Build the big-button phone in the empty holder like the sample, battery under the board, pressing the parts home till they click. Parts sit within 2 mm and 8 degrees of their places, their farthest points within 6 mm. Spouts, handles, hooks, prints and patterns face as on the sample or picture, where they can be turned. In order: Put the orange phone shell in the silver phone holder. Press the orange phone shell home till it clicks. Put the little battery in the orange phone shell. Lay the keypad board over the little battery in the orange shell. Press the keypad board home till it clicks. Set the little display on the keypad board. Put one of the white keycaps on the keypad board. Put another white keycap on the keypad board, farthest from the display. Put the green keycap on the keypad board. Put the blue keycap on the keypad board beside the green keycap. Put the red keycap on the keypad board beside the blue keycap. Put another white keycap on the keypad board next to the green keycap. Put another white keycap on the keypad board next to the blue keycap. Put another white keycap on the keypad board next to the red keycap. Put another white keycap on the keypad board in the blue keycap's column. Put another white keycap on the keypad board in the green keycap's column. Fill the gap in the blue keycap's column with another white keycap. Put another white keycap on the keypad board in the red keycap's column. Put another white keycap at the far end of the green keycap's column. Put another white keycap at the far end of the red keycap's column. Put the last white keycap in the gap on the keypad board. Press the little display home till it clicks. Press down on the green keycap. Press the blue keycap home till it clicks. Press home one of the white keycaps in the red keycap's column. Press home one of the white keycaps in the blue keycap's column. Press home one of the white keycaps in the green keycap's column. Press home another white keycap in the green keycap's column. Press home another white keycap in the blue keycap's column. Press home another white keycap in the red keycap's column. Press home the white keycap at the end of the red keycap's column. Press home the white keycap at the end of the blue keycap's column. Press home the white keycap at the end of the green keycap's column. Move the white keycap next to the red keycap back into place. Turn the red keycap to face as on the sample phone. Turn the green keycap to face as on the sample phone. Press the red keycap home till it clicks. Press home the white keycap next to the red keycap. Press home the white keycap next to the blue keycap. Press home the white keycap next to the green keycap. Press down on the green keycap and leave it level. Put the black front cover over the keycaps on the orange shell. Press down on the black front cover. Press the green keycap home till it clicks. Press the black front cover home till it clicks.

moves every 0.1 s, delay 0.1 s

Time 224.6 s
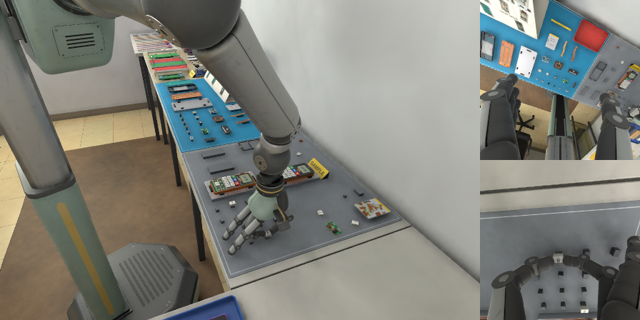C534 R516637370500600500407500463011t500483629i523599632m500511631r477598632e487505332 L484532541500600499565499424126t500576645i523426647m500426647r477426647e408451535

hold
Ri500498501r500499500
Ri500499501r500501499
R499496500r500500499
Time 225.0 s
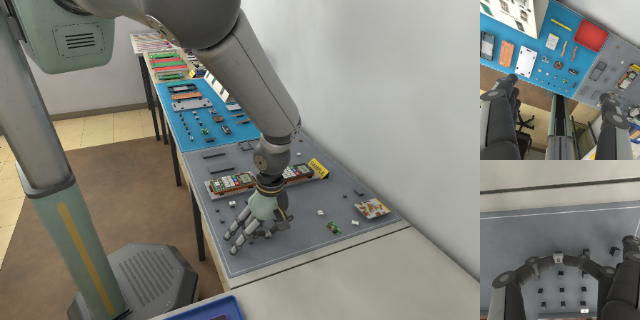C534 R516636370500600500407500463011t500483629i523596635m500511631r477596635e487505332 L484532541500600499565499424126t500576645i523426647m500426647r477426647e408451535

R498492501500501500500r500499501
R494485507500506500500
R489480515500514500500e492498495
R481483528501527500500
